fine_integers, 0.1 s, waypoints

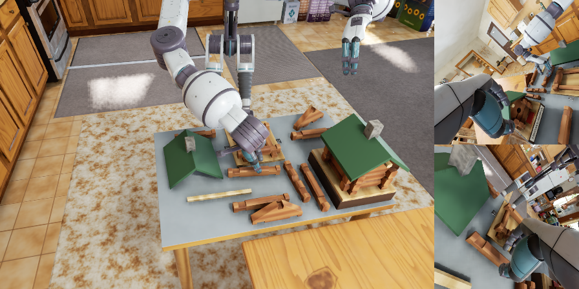R 775 86 61, 6 34 -94, -99 -6 -9, 32, tips 21 31 154, 30 84 155, 6 84 155. L 553 397 313, 32 13 -94, -88 40 -25, 36, tips 21 -29 154, 30 -86 154, 6 -86 154. Base. Camera 1473 -38 823, -72 -2 -69, -2 100 0
77549,8560,6120,-20819,19220,2738,3227,2099,3147,15357,3018,8411,15470,556,8417,15479,55305,39711,31331,-15463,23289,-1056,3626,2093,-2940,15360,2953,-8589,15446,578,-8623,15441,0,0,0

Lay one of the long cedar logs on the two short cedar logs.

77658,8546,3941,-20819,19227,2745,3256,2102,3152,15361,3021,8406,15472,556,8552,15482,55308,39749,31256,-15506,23321,-1046,3694,2119,-2915,15266,2950,-8639,15450,581,-8645,15439,0,53,0
